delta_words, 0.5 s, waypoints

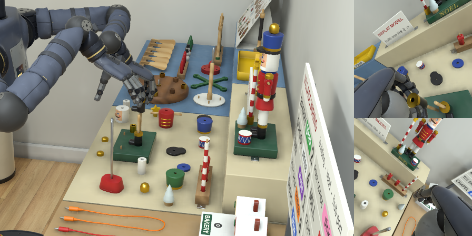R -127 654 1502, 0 100 0, 100 0 -5, 96, tips 15 -12 123, 21 106 124, 4 106 125, -13 107 122, -28 104 102. L -75 773 1773, 0 100 0, -97 0 -24, 21, tips 15 -28 124, 22 -64 125, 4 -65 125, -12 -59 122, -27 -60 109. Base. Camera 953, 2 42 90, 100 -5 0

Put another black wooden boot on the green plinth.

R near 1 L left 1 down 62 close 14t501488497i499509497m500502499r500501500l500499500
